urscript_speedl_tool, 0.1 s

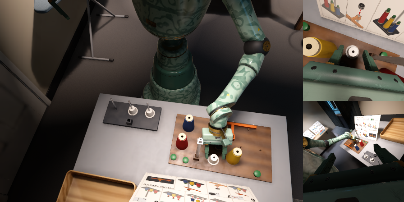R -300 504 670, 65 40 -64, -75 23 -62, 110. L 161 957 264, -3 84 -53, -100 2 8, 55. Base. Camera 1020, -9 87 48, 99 10 0

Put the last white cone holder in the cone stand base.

speedl(in_tool([0.000, 0.000, 0.000, 0.00, 0.00, 0.00]), a=5) # right
rq_move(0) # right
speedl(in_tool([-0.037, 0.005, 0.062, 0.00, 0.00, 0.00]), a=5) # left
rq_move(128) # left
set_base([0.000, 0.000, 0.00])
